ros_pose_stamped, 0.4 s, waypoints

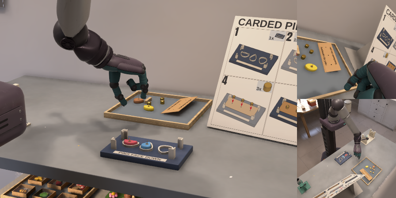R 569 -92 80, 19 -11 -98, 69 -69 21, 23, tips 15 21 124, 15 73 125, 6 44 74, -10 40 66, -22 39 59. Base. Camera -420 -531 426, 88 36 -31, 37 -93 0
pose: {position: {x: 0.5687, y: -0.0915, z: 0.0802}, orientation: {x: 0.918, y: 0.381, z: 0.068, w: 0.089}}
gripper: {position: 0.0227}
thumb: {thumb_x: 0.0147, thumb_y: 0.0207, thumb_z: 0.1241}
index: {index_x: 0.0149, index_y: 0.0732, index_z: 0.1254}
middle: {middle_x: 0.0064, middle_y: 0.0436, middle_z: 0.0736}
ring: {ring_x: -0.0096, ring_y: 0.0399, ring_z: 0.0656}
little: {little_x: -0.0215, little_y: 0.0393, little_z: 0.0589}
base: {forward: 0.0000, left: 0.0000, turn_left: 0.000}

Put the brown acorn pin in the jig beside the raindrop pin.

pose: {position: {x: 0.6645, y: -0.0562, z: 0.0717}, orientation: {x: 0.788, y: 0.602, z: 0.123, w: -0.029}}
gripper: {position: 0.0222}
thumb: {thumb_x: 0.0149, thumb_y: 0.0206, thumb_z: 0.1240}
index: {index_x: 0.0148, index_y: 0.0729, index_z: 0.1254}
middle: {middle_x: 0.0063, middle_y: 0.0438, middle_z: 0.0740}
ring: {ring_x: -0.0096, ring_y: 0.0402, ring_z: 0.0652}
little: {little_x: -0.0213, little_y: 0.0394, little_z: 0.0590}
